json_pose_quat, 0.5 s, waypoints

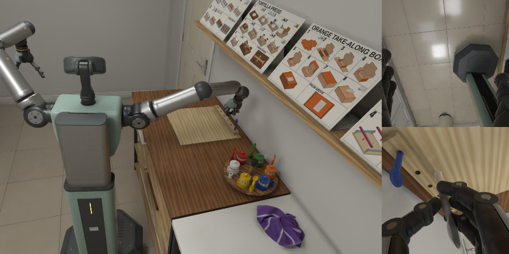R 359 -825 174, 45 6 -89, 14 98 14, 7, tips 0 -14 144, 23 -1 145, 0 12 147, -23 3 145. L 490 412 319, 0 0 -100, 0 -100 0, 126, tips 0 76 145, 23 -74 147, 0 -74 147, -23 -74 147. Base. Camera -1092 -252 1104, 80 -18 -58, -14 -98 12
{"right": {"position": [0.359, -0.825, 0.174], "rotation": [0.226, 0.084, 0.969, 0.051], "gripper": 0.007, "thumb": [0.000, -0.014, 0.144], "index": [0.023, -0.001, 0.145], "middle": [0.000, 0.012, 0.147], "ring": [-0.023, 0.003, 0.145]}, "left": {"position": [0.490, 0.412, 0.319], "rotation": [0.000, -1.000, 0.000, 0.001], "gripper": 0.126, "thumb": [0.000, 0.076, 0.145], "index": [0.023, -0.074, 0.147], "middle": [0.000, -0.074, 0.147], "ring": [-0.023, -0.074, 0.147]}, "base": [0.000, 0.000, 0.000]}

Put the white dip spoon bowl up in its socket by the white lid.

{"right": {"position": [0.170, -0.789, 0.230], "rotation": [0.229, 0.027, 0.971, 0.067], "gripper": 0.000, "thumb": [0.000, -0.008, 0.142], "index": [0.023, -0.002, 0.144], "middle": [0.000, 0.003, 0.144]}, "left": {"position": [0.490, 0.413, 0.319]}}
